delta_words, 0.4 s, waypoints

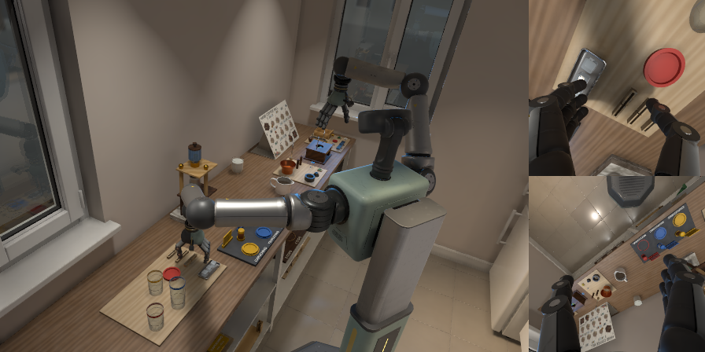R 368 636 1563, 0 100 0, -87 0 -50, 126, tips 0 -75 145, 23 74 147, 0 74 147, -23 74 147. L -198 1118 1167, 1 100 -1, -100 1 -4, 87, tips 0 53 145, 23 -51 147, 0 -52 147, -23 -52 147. Base. Camera 1198, 5 52 85, 100 -9 0

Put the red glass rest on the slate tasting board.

R right 0 L left 81 down 26 near 45 cw 2 tipleft 1 open 1t500500500i500500500m500500500 B500500500
